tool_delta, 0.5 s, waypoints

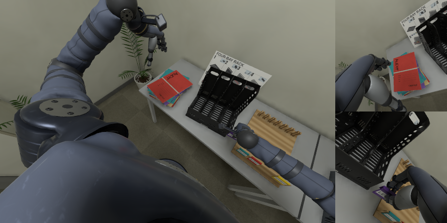R 386 627 203, 13 99 -6, 59 -3 81, 3, tips 14 37 125, 24 55 126, 5 55 125, -10 43 56, -22 41 51. L -46 302 452, 0 100 0, -52 0 -85, 96, tips 15 12 123, 21 -106 124, 4 -106 125, -12 -107 122, -28 -104 102. Base. Head 31 60. Camera 1546, 0 87 50, 100 0 0

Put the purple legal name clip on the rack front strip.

R502500499500500500497t501516495i498491497m500494497r500500500l500500500 L497501500500500500500 B500500585
